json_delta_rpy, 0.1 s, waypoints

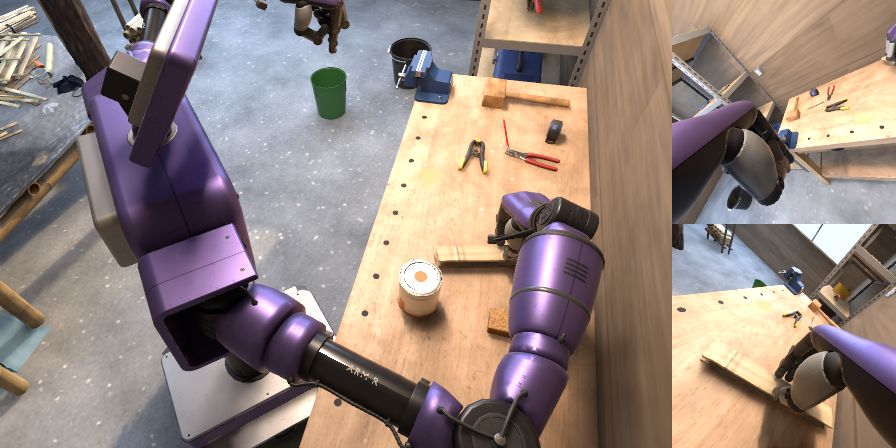R 765 -382 68, 0 2 -100, 52 85 2, 23, tips 24 59 217, 37 104 220, 7 112 220, -22 102 213, -48 105 191. L 640 360 338, 17 -4 -98, -95 25 -17, 0, tips 36 -76 141, 31 -80 217, 10 -76 130, -18 -71 116, -39 -68 105. Camera 98 -839 1086, 23 58 -78, 89 -46 -8

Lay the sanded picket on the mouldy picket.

{"right": {"position": {"x": -1.0, "y": -0.3, "z": -21.2}, "rotation": {"roll": 0.1, "pitch": -0.4, "yaw": -0.5}, "grip": 0.05, "thumb": {"thumb_x": 5.3, "thumb_y": 26.5, "thumb_z": -8.7}, "index": {"index_x": -0.8, "index_y": -15.7, "index_z": -4.8}, "middle": {"middle_x": 0.2, "middle_y": -8.7, "middle_z": -3.3}, "little": {"little_x": 0.1, "little_y": 0.0, "little_z": 0.0}}, "left": {"position": {"x": -0.1, "y": -0.4, "z": 0.0}, "thumb": {"thumb_x": -0.2, "thumb_y": -1.4, "thumb_z": -0.2}, "index": {"index_x": -0.5, "index_y": -3.7, "index_z": 1.6}, "middle": {"middle_x": 0.0, "middle_y": 0.0, "middle_z": -0.1}, "ring": {"ring_x": 0.0, "ring_y": 0.0, "ring_z": -0.1}, "little": {"little_x": 0.1, "little_y": 0.0, "little_z": -0.1}}}
